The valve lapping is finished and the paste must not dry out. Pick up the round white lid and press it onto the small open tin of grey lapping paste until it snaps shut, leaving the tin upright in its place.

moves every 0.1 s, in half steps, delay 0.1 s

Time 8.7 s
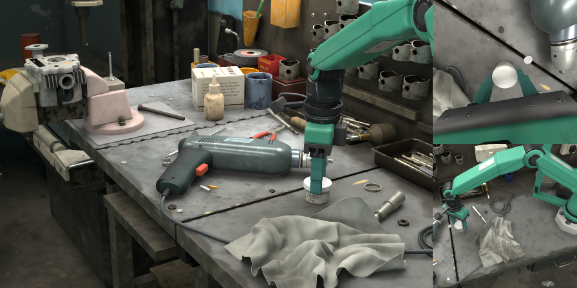C522 R544633522500600500525500597051

hold
R500490500
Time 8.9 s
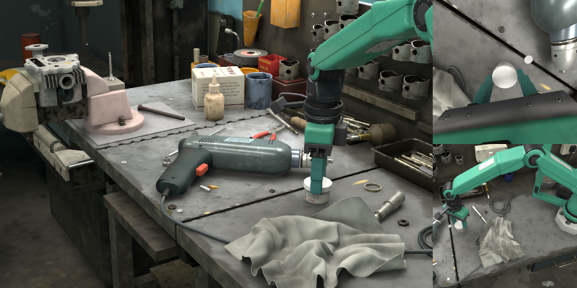C522 R544633522500600500525500597051

hold
hold
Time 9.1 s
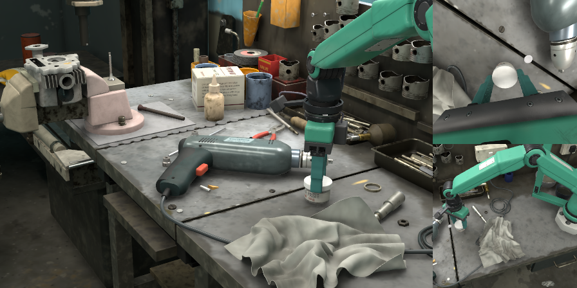C522 R544632522500600500525500597051

hold
hold
R500504500
